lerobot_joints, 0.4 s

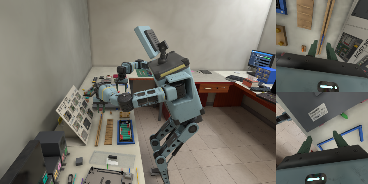R joints 102 67 -79 124 84 -91 -18, 412 -307 907, 0 1 -100, 96 -27 0, 71. L joints 100 6 -77 66 71 -94 -33, 576 18 862, 0 1 -100, 100 0 0, 30. Torso joints 411. Base. Camera 418 1198 1530, -10 -92 -39, -99 10 4
{"right_j1.pos": 102.3, "right_j2.pos": 67.1, "right_j3.pos": -79.3, "right_j4.pos": 123.8, "right_j5.pos": 84.4, "right_j6.pos": -90.9, "right_j7.pos": -18.1, "right_grip.pos": 64, "left_j1.pos": 100.5, "left_j2.pos": 6.1, "left_j3.pos": -76.7, "left_j4.pos": 65.6, "left_j5.pos": 70.7, "left_j6.pos": -94.4, "left_j7.pos": -32.9, "left_grip.pos": 27, "t1.pos": 411.5, "forward.pos": 0.0, "left.pos": 0.0, "turn_left.pos": 0.0}

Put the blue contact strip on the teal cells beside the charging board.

{"right_j1.pos": 102.2, "right_j2.pos": 67.1, "right_j3.pos": -79.3, "right_j4.pos": 123.8, "right_j5.pos": 84.4, "right_j6.pos": -90.9, "right_j7.pos": -18.1, "right_grip.pos": 64, "left_j1.pos": 98.9, "left_j2.pos": 5.7, "left_j3.pos": -77.4, "left_j4.pos": 64.4, "left_j5.pos": 69.5, "left_j6.pos": -92.6, "left_j7.pos": -33.6, "left_grip.pos": 12, "t1.pos": 411.5, "forward.pos": 0.0, "left.pos": -0.1, "turn_left.pos": 0.0}
